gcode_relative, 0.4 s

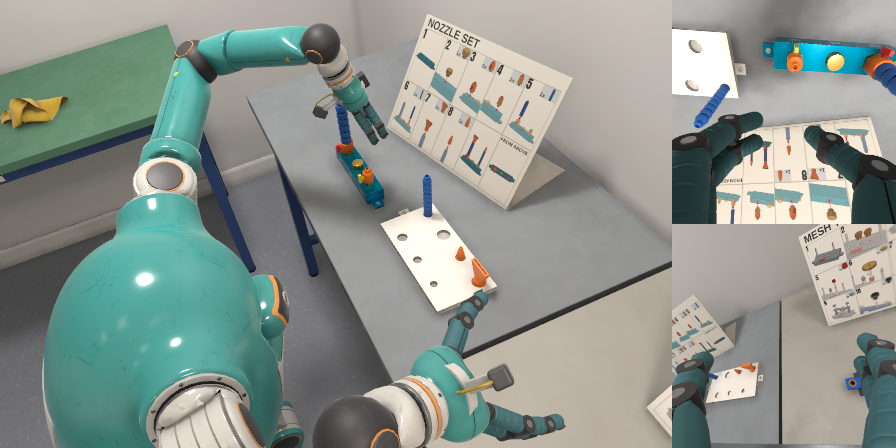R 389 -321 328, 83 25 -50, 2 -91 -42, 126, tips 0 -75 146, 12 74 147, -12 74 147. L 489 321 189, 33 -1 -94, -1 100 -2, 37, tips 0 27 145, 12 -27 146, -12 -27 146. Base. Camera 175 -558 885, 15 68 -72, 92 -36 -14

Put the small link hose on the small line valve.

T2 G91 G1 X29.1 Y-93.0 Z-23.6 A0.2 B-0.6 C0.2 S37.8
T2 M100 (thumb) 0.0 1.5 0.6
